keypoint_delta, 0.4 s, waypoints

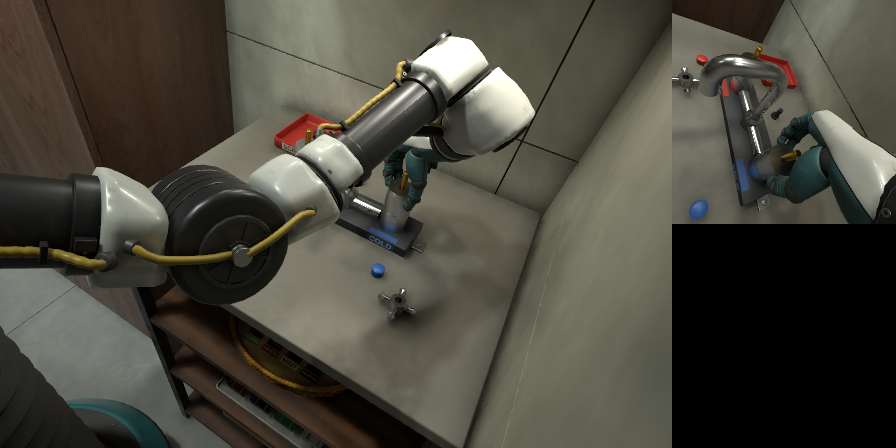R 150 402 497, 0 100 0, -27 0 96, 44, tips 15 16 124, 24 75 125, 6 75 125, -9 42 56, -22 42 51. Base. Camera 500, 8 70 71, 99 -11 0

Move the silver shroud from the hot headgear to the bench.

R500497500502499490497499510t500496500i500506500m500506500r500498508l501498506
